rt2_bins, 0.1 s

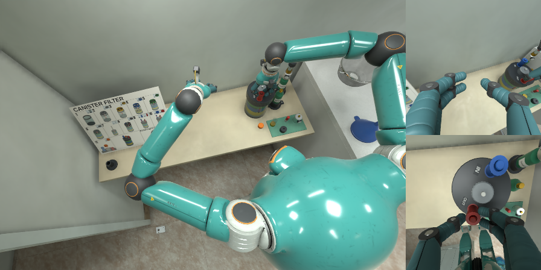R 477 -77 227, 1 0 -100, -15 -99 0, 21, tips 0 -21 146, 12 16 146, -12 17 147. L 522 178 367, 65 -36 -67, -49 -87 0, 25, tips 0 22 145, 12 -20 146, -12 -20 147. Base. Camera 73 285 988, 38 -5 -93, -33 -94 -8

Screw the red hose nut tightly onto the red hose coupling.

0 128 128 128 128 128 128 196 128 127 127 128 130 128 128 130 128 128 128 128 128 128 128 204 128 128 128 128 128 128 128 128 128 128 128 128
